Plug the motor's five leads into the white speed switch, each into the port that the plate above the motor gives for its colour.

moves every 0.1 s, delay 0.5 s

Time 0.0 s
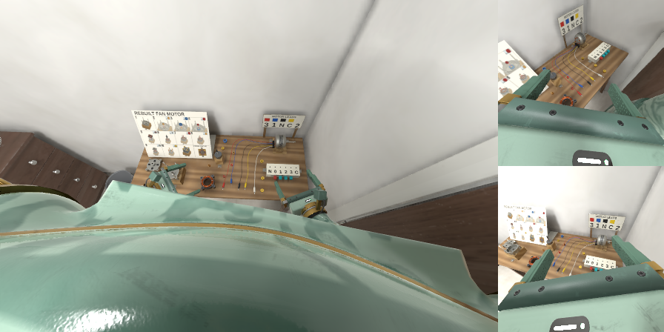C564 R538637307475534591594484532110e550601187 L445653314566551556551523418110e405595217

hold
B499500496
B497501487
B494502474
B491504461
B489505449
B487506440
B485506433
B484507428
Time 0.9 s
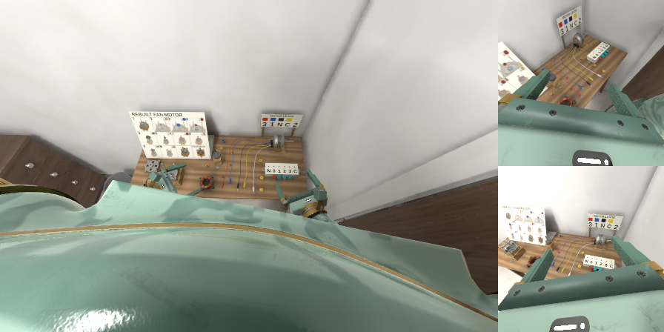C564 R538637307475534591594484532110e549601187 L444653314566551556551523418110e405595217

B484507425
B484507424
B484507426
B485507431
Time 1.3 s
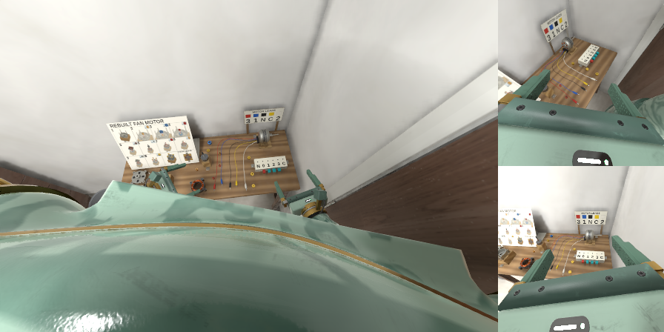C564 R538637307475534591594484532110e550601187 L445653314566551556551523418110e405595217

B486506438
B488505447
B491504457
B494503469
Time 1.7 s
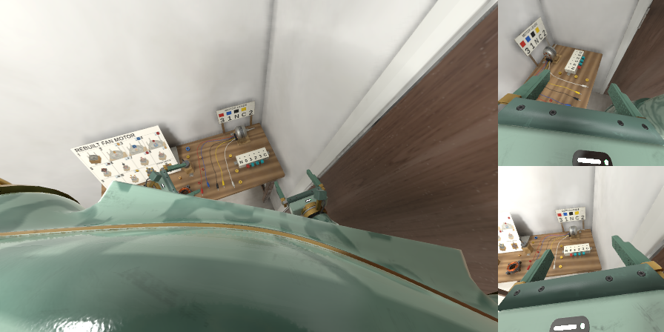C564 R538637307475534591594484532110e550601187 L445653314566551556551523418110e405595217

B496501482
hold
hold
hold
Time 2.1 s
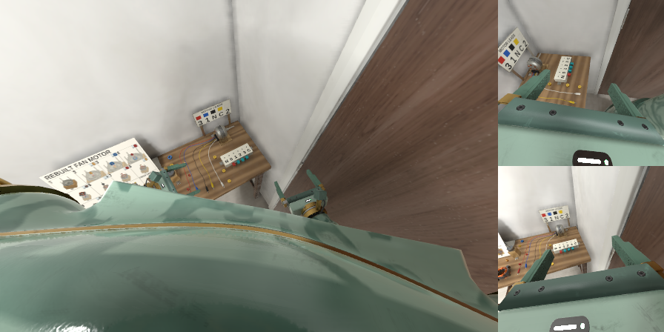C564 R538637307475534591594484532110e550601187 L445653314566551556551523418110e405595218

hold
hold
L500500500
L502500500501502501500
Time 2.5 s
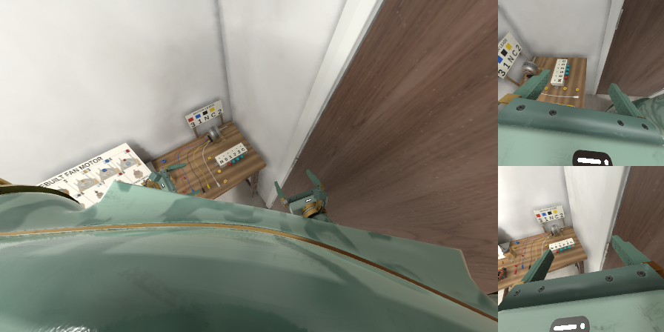C564 R538637307475534591594484532110e550601187 L445653314566551556551523418110e405595217

L506500501504506503500
L510501503508511506500
L514501504511517508500e502507513
L518502504514522510500e503509517
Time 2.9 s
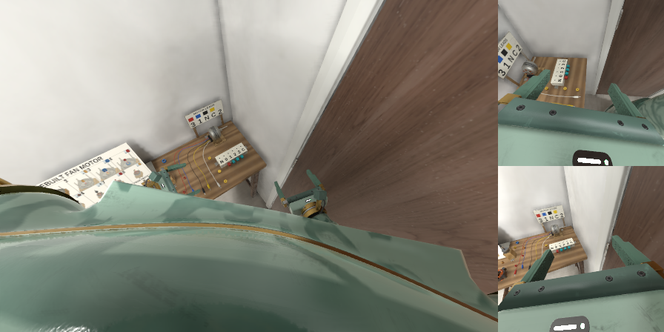C564 R538637307475534591594484532110e550601187 L445653314566551556551523418110e405595217

L521502505518526512500e503510520
L522501505522530513500e502511524
L523501505526535514500e503510528
L522501505530539514500e503510532
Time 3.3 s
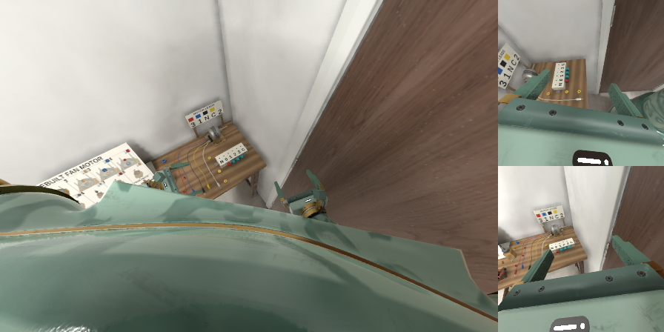C564 R538637307475534591594484532110e550601187 L449653315570550550535536414110e406597221

L520501506533542513500e504509534
L517501506535544513500e504508537
L514500507537547512500e504505539
L509499508538549510500e505503540
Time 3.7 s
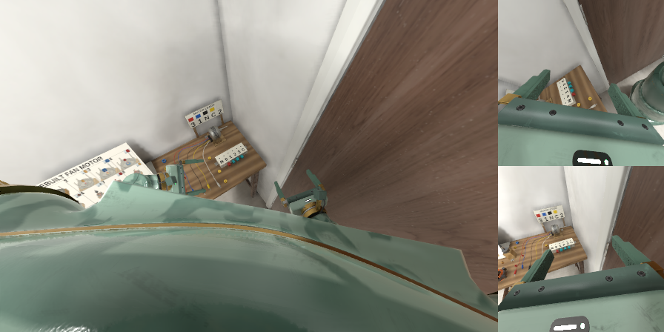C564 R538637307475534591594484531110e550601187 L458654317579551533488566426110e407601231

L504498509539551508500e505501540
L499498511538551507500e504499540
L494497513536552506500e504496540
L489496515534551504500e505494538
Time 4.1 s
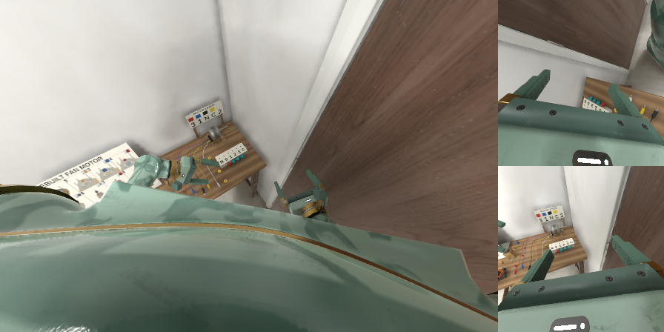C564 R538637307475534591594484531110e550601187 L466655320582557507444582492110e409605247

L485495516531550503500e505492536
L483493517527548503500e504491534
L481491518523545502500e504490531
L481491519519542502500e504490528
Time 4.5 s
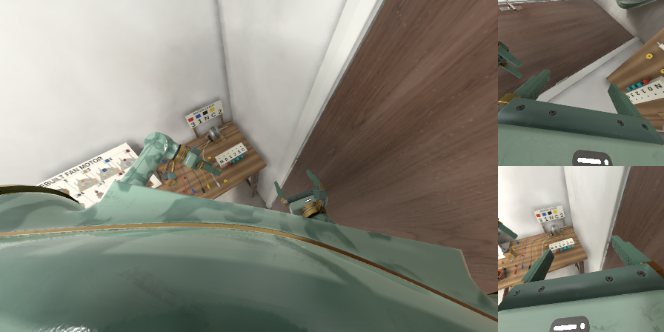C564 R538637307475534591594484531110e550601187 L466654324570569483463556574110e411604264

L482491518516538502500e503490525
L483491516513532501500e502490520
L485491514510526501500e502491516
L488492511507521501500e502493512
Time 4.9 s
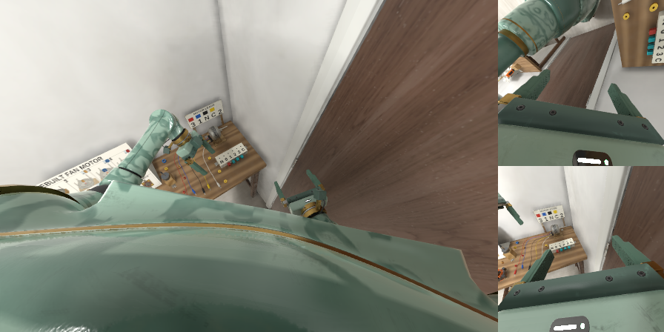C564 R538637307475534591594484532110e550601187 L458651332550581470527518594110e413601278

L491494507504514501500
L495497504502508501500
hold
L500499500
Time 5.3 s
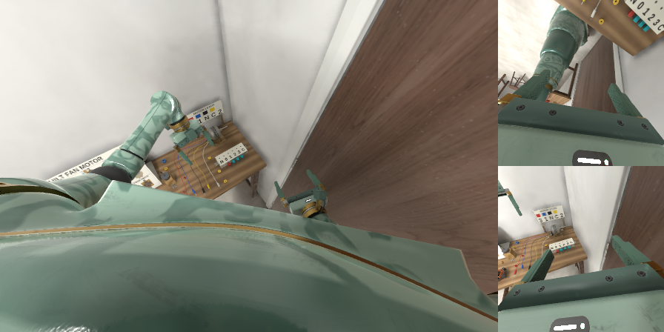C564 R538637307475534591594484532110e550601187 L451647339532589467570502572110e414596287

hold
hold
hold
R500502500 L500502500e497501500
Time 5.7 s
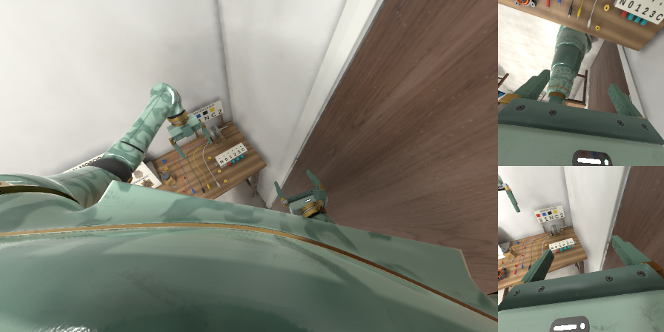C564 R538637307475534591594484532110e550601187 L448646341526591466580500561110e415595290

R500506500e499506500 L500506500e493502501
R500510500e498510500 L500510500e491505502
R500514500e498514500 L500514500e491509503
R500518500e499518500 L500518500e491513503
R500522499e500521500 L501522500e493516502
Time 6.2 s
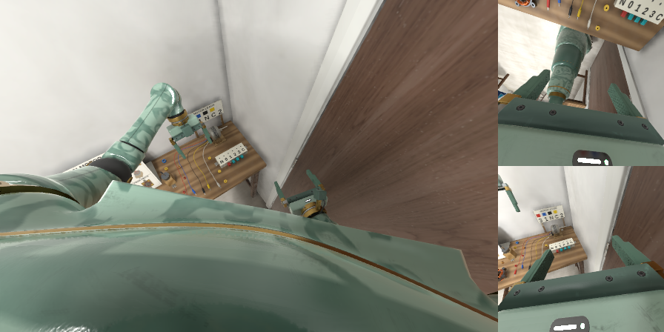C564 R538637307475534591594484532110e550601187 L448646341526591466579500561110e414595290

R500525499e502522500 L500525500e495518502
R500525500e503522501 L500525500e496518501
R501523500e502521501 L500523500e496518501
R500522500e500521500 L500521500e496518501
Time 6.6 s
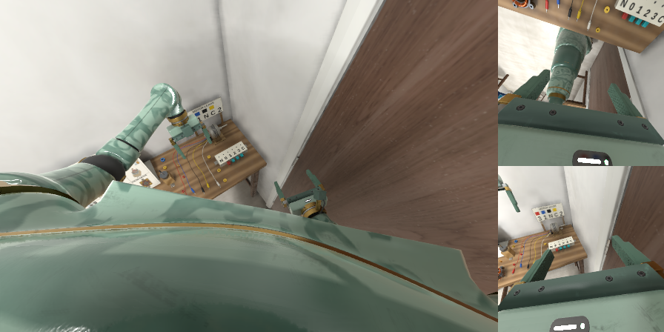C564 R538637307475534591594484532110e549601187 L448646341526591466579500561110e411592291

R500521499e499521500 L500521500e496518501
R500521499e499521500 L500521500e496518501
R500522500e500521500 L500521499e497519501
R500520500e499521500 L500520500e497519501
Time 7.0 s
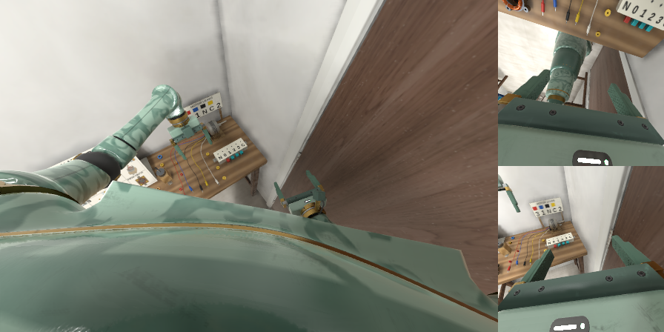C564 R538638307475534591594484532110e550601187 L448647341526591466579500561110e409590292

R500520500e499521500 L500521500e497519501
R500522500e500521500 L500522500e497519501
R500521500e500521500 L500520500e497519501
R500521499e500520500 L500520500e497519501
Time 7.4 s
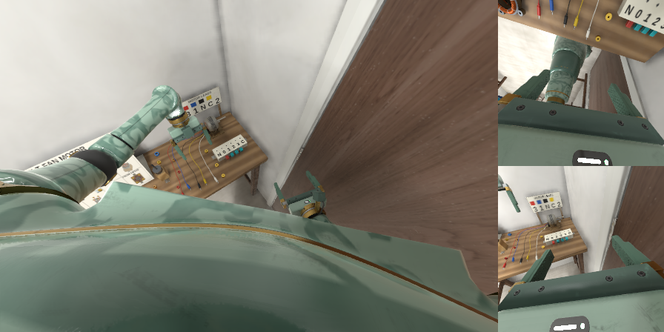C564 R538639307475534591594484531110e550601187 L448647341526590466579500561110e408589293

R500520499e499520500 L500520500e497518501
R501521500e500520500 L500521500e497519501
R500520500e499520500 L500520500e497519501
R500520500e500520500 L501520499e497519501
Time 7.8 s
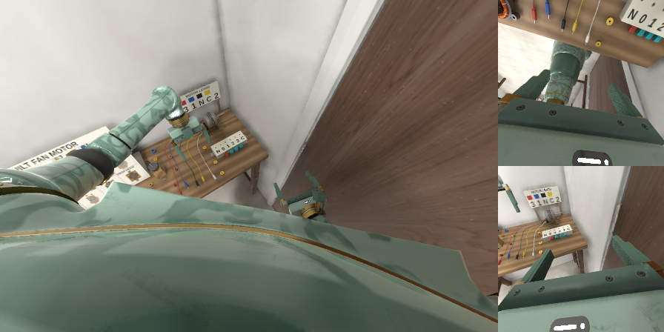C564 R538638306475534591594484531110e550601187 L448647341526590466579500561110e406588293

R500520500e500520500 L501520499e497519501
R500520500e500520500 L500520500e497519501
R500521500e501520500 L499521500e497518502
R500520500e500520500 L500520500e496518502
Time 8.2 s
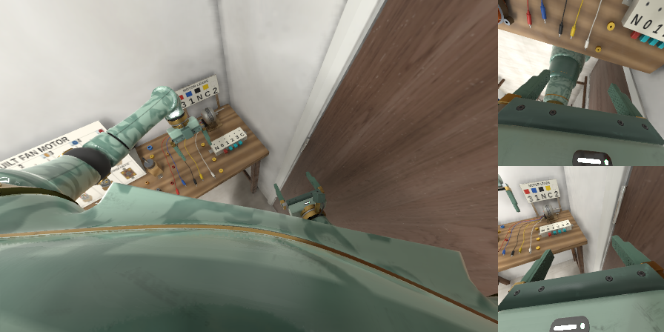C564 R538638306475534591594484532110e550600186 L448647340526590466579500561110e405587293

R500521500e500520500 L500521500e497519502
R500521499e501520500 L500521500e497519502
R500521499e501520500 L500520500e496518502
R500520500e500520500 L500519500e495518502
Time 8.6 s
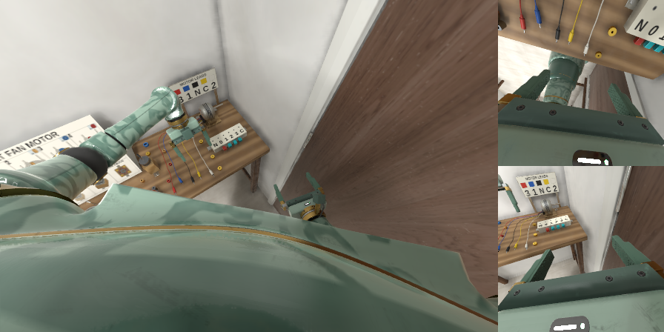C564 R538638305475534591594484531110e550600185 L448647339526590466579500561110e404586293

R500517500e498519500 L500517500e495517502
R500513500e496517499 L500514500e494515502
R501509500e498511500 L500509500e495509502
R500504500e500505500 L500504500e497502502
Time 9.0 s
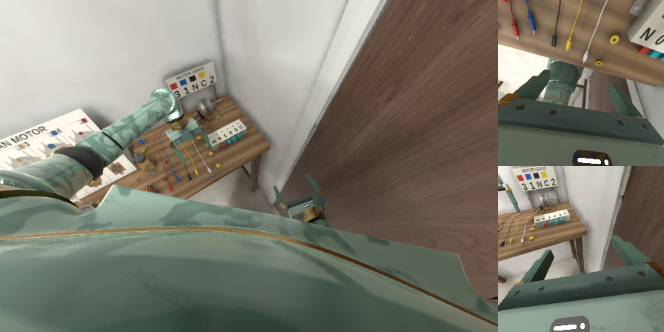C564 R537638303475534591594484532110e550599184 L448647338526590466579500561110e402585292

R500501500e501501500 Le499499501
hold
hold
hold
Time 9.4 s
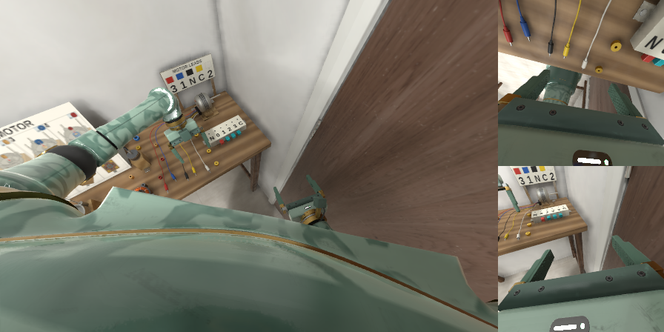C564 R537636302475534591594484532110e548598182 L447645336526591466579500561110e399583292

L505512498501500500460
L509523496501500500460
L510527494500500500460
L509526494500500500460
L508526493501500500466
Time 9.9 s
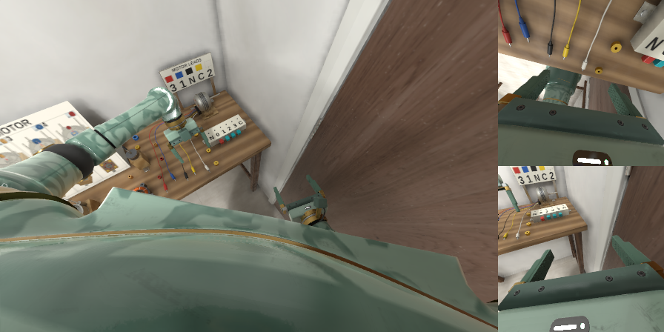C564 R537636302475534591594484531110e549598182 L447645336526590466579500561110e399583292

L508525492
L506520493
L504515494
L503511496
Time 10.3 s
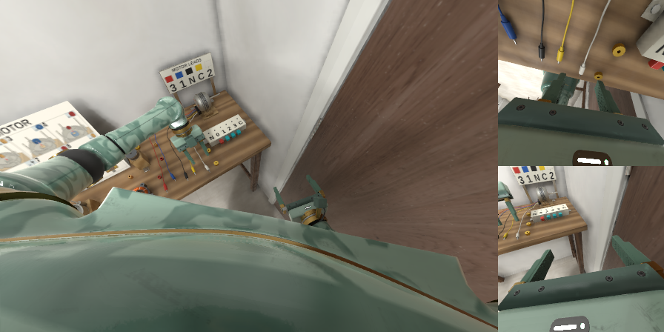C564 R537636302475534591594484532110e549598182 L451656334526590466579500561030e404588291

L503509496
L502507497
L501506498
L501506497
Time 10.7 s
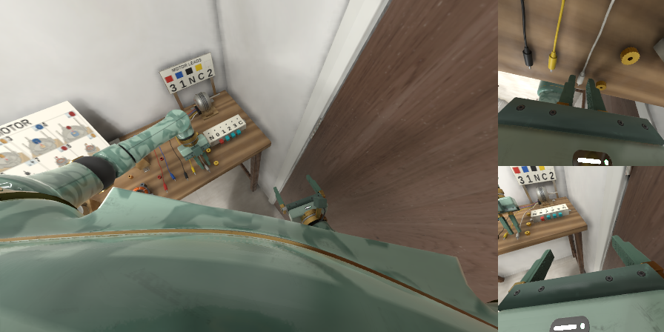C564 R537636302475534591594484531110e548599182 L454665331526591467579499561022e408592289

L501506497499501500478
hold
L502506498500500500500
hold
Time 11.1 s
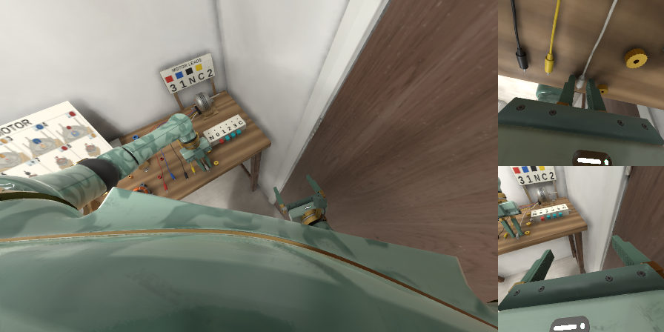C564 R537636302475534591594484531110e549599183 L454667331526591467579499561022e409592289

hold
hold
L501501499502500501500
L501495501504501502500
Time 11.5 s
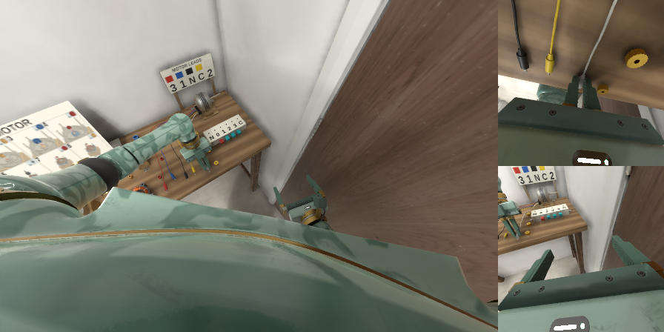C564 R537636302475534591594484532110e549599183 L454667331525591467580500561010e409592289

L501485504507501504500
L500477507510501506500
L500472508512501508500
L500470510514502509500
L500470512515502509500
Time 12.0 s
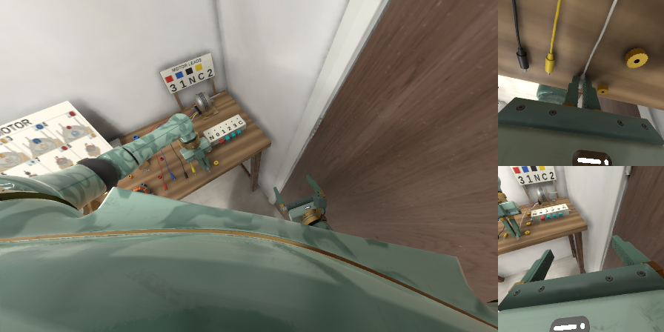C564 R537636302475534591594484532110e549599182 L455667331524592469580499560010e407592288

L501472512515501509500
L502473513515501509500
L503474515515502510500
L504476516515502510500
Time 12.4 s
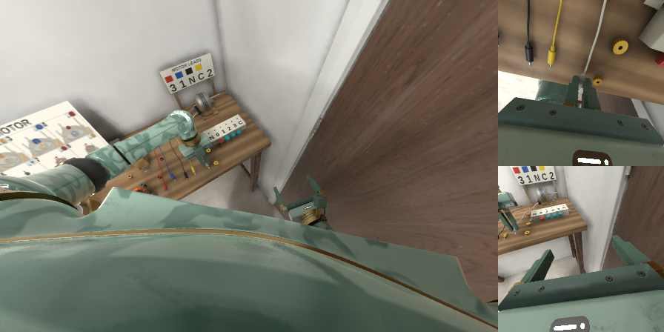C564 R537636302475534591594484531110e549599182 L455656334514598484581498559010e401588288

L505478518515502510500
L506481519515502509500
L507483521515501509500
L508485522515501510500
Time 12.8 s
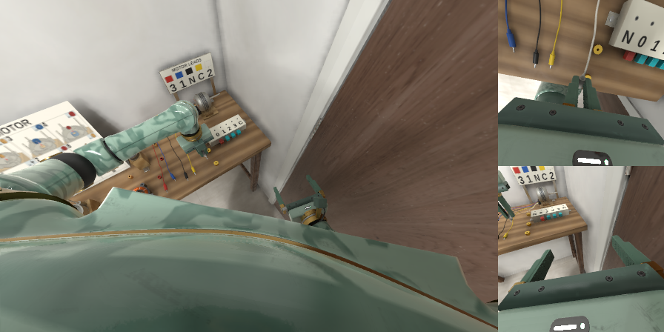C564 R537636302475534591594484532110e549599182 L455644339500600507582496556010e400585290

L509487524515502510500
L510490525515502509500
L511493525515502509500
L512497526516502510500
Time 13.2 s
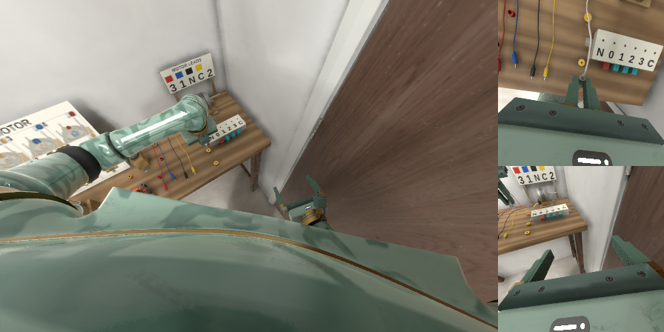C564 R537636302475534591594484531110e549599182 L457635347487595529585496553010e404585294

L512500527516502510500
L512503528516502509500
L512506527515502509500
L512510527515502509500
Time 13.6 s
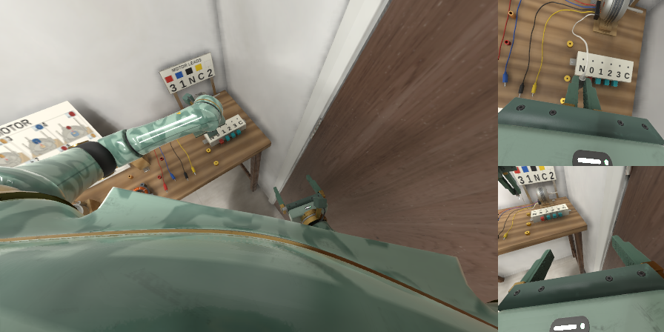C564 R537636302475534591594484531110e549598182 L461630358475583550586496550010e412587298

L512515527515502509500
L512522527514502508500
L511527525511502506500
L508528519506501504500
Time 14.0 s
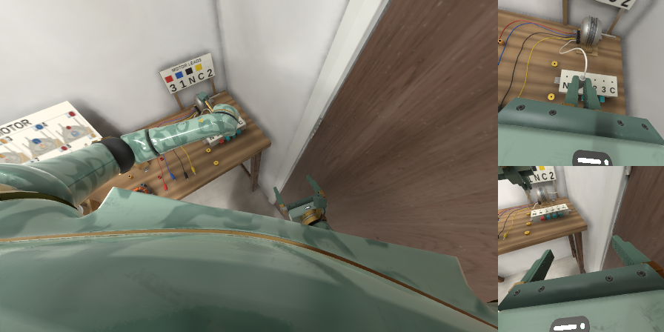C564 R537636302475534591594484531110e548598182 L466630370465565568588498548010e422588302

L504526512
L501522505
L500516501499501499500
L500509500
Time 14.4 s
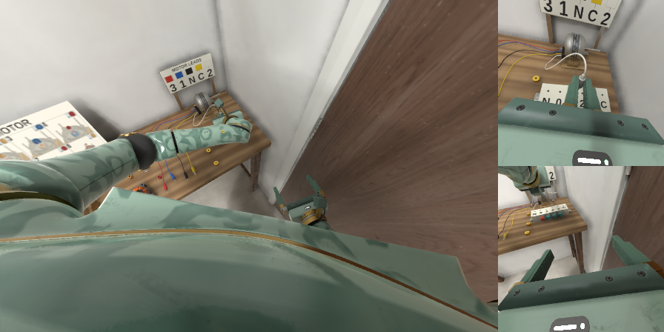C564 R537636302475534591594484531110e548598182 L472638382459544580589500546010e438588305

hold
hold
hold
L498502498
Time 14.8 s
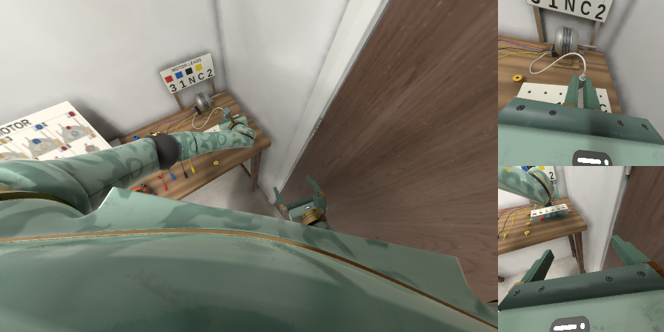C564 R537636302475534591594484531110e548598182 L473648387459540582589500545010e447589304

L497505497
L497505498
L499504499
L500504500
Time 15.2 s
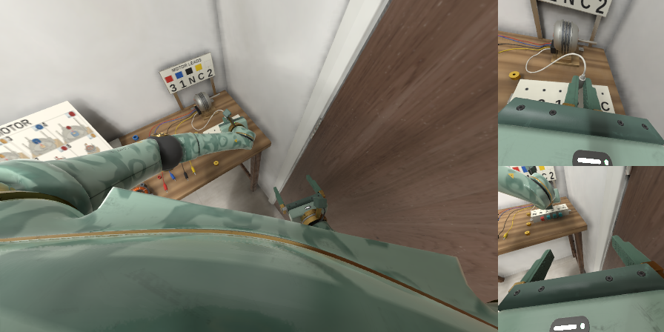C564 R537636302475534591594484531110e549599182 L474649387459540582590500545010e447589304

L500505500
L500505500
L500505500
L500506500
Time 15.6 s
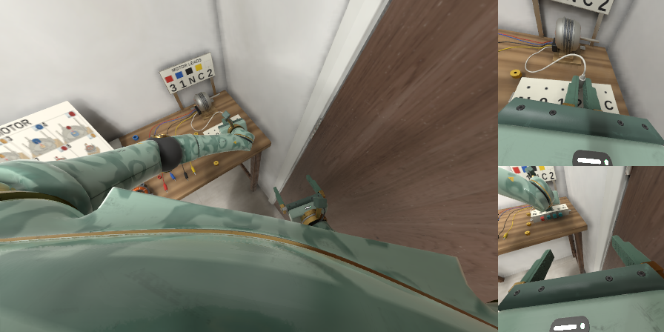C564 R537636302475534591594484532110e549599182 L473651386459540582590500545010e448589303

L500506500
hold
L500503500
hold
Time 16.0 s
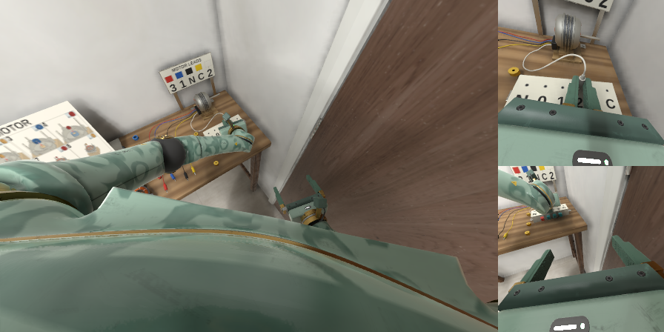C564 R537636302475534591594484531110e549599182 L473653386459540582589500545010e450590303

hold
L500507500
L500510500
L500512499
L500513499
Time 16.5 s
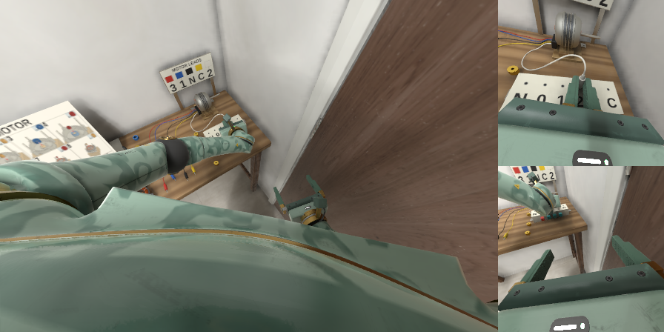C564 R537636302475534591594484531110e549599183 L473654387459539582589500545010e452590303

L500513499
hold
L500514499
L500513499
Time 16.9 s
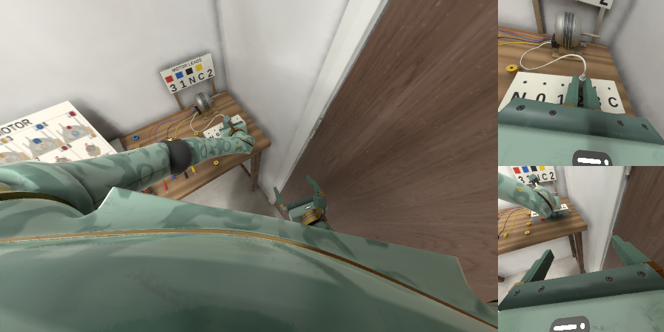C564 R537636302475534591594484531110e549599183 L473656387459538583589500545010e455590302

L500508499
L500502499
L500500499
L500498499
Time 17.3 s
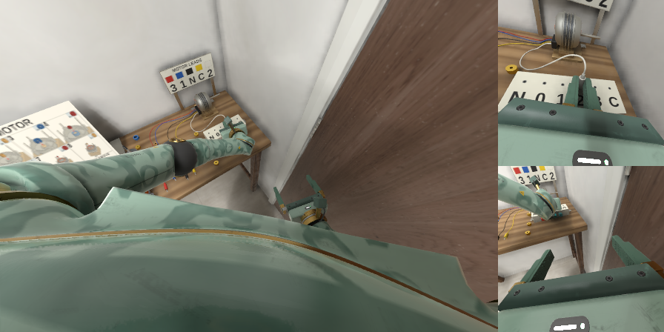C564 R537636302475534591594484531110e549599183 L473656387458536583589500545011e457590302

hold
L500497499
hold
hold
